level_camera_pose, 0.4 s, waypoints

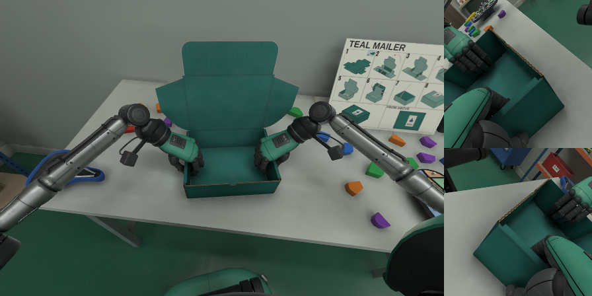R 157 488 315, -1 100 2, -97 0 -25, 4, tips 16 37 124, 21 57 125, 4 55 124, -13 52 121, -27 58 109. L -91 480 298, -2 100 0, -100 -2 7, 3, tips 17 -42 121, 21 -60 124, 4 -59 123, -13 -57 121, -27 -61 109. Base. Head -13 44. Camera 509, 2 78 63, 100 -3 0
R539622329499600502403500475004t500500500i500500500m500500500r500500500l500500500 L477620324498600500400498507003t500500500i500500500m500500500r500500500l500500500 B500500500 E500500

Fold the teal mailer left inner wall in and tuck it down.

R539623329499600501403500475000t501520493i499490497m500496498r500498499 L477624324478597501403478507000t503471484i499516494m501506498r500503499l500499500
